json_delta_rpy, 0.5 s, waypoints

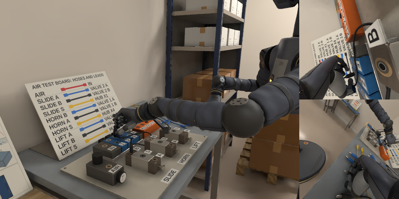R 312 -245 837, 0 0 -100, 25 97 0, 0, tips 17 36 105, 19 56 107, 7 43 66, -10 41 58, -21 40 53. L 739 180 906, 75 37 -55, -43 90 3, 13, tips 18 -26 106, 17 -66 107, 7 -43 74, -10 -41 65, -21 -39 59. Base. Camera 448 938 1251, 18 -95 -25, -98 -19 0

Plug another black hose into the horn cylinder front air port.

{"right": {"position": {"x": 26.4, "y": -8.5, "z": 80.6}, "rotation": {"roll": 2.1, "pitch": -4.6, "yaw": -0.1}, "grip": 0.01, "thumb": {"thumb_x": 3.4, "thumb_y": 18.4, "thumb_z": -11.1}, "index": {"index_x": 4.2, "index_y": -18.1, "index_z": -12.2}, "middle": {"middle_x": 0.0, "middle_y": 1.0, "middle_z": -2.6}, "ring": {"ring_x": -1.0, "ring_y": 1.2, "ring_z": -2.4}, "little": {"little_x": 0.0, "little_y": 0.9, "little_z": -1.5}}, "left": {"position": {"x": -20.1, "y": -10.4, "z": 10.7}, "rotation": {"roll": -7.0, "pitch": 13.5, "yaw": -0.8}, "grip": 0.12, "thumb": {"thumb_x": 0.0, "thumb_y": -1.0, "thumb_z": 0.0}, "index": {"index_x": -0.4, "index_y": 0.3, "index_z": -0.1}, "middle": {"middle_x": 0.0, "middle_y": 0.0, "middle_z": 0.2}, "ring": {"ring_x": 0.0, "ring_y": 0.0, "ring_z": 1.5}, "little": {"little_x": 0.5, "little_y": -0.3, "little_z": -0.1}}}
